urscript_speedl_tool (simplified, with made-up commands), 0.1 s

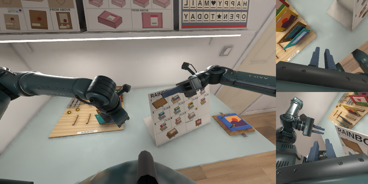R 115 254 296, -92 35 -18, 10 64 76, 20. L -79 349 236, 7 97 24, 68 13 -72, 16. Base. Head 4 39. Camera 556, 0 63 78, 100 0 0

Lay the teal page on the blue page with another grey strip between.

right: speedl(in_tool([0.101, 0.009, 0.057, -0.13, -0.03, -0.54]), a=5)
right: rq_move(208)
left: speedl(in_tool([-0.049, -0.151, 0.063, -0.14, -0.18, 0.71]), a=5)
left: rq_move(218)
set_base([0.000, 0.000, 0.00])
set_head([0.00, 0.00])
